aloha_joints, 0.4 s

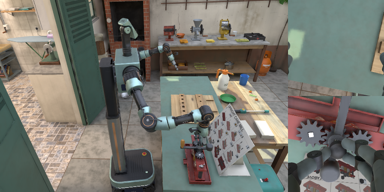R joints 18 59 86 61 -107 -98, 453 -547 199, -2 5 -100, -9 99 5, 15, tips 0 -16 144, 12 16 147, -12 16 146. L joints 14 62 102 -120 83 -79, 541 487 254, 44 0 -90, 0 -100 0, 126, tips 0 75 145, 12 -74 147, -12 -74 147. Torso joints 823. Base. Camera 59 -1385 1100, 6 84 -53, 99 -10 -4
[0.238, 1.083, 1.782, -2.088, 1.455, -1.383, 1.00, 0.000, 0.075, 0.145, 0.012, -0.074, 0.147, -0.012, -0.074, 0.147, 0.313, 1.028, 1.494, 1.058, -1.861, -1.719, 0.12, 0.000, -0.016, 0.144, 0.012, 0.016, 0.147, -0.012, 0.016, 0.146, 0.823, 0.000, 0.000, 0.000]

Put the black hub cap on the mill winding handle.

[0.239, 1.083, 1.781, -2.088, 1.455, -1.383, 1.00, 0.000, 0.075, 0.145, 0.012, -0.074, 0.147, -0.012, -0.074, 0.147, 0.304, 1.017, 1.489, 1.046, -1.848, -1.723, 0.00, 0.000, 0.013, 0.128, 0.012, -0.012, 0.133, -0.012, -0.009, 0.134, 0.823, 0.000, 0.000, 0.000]
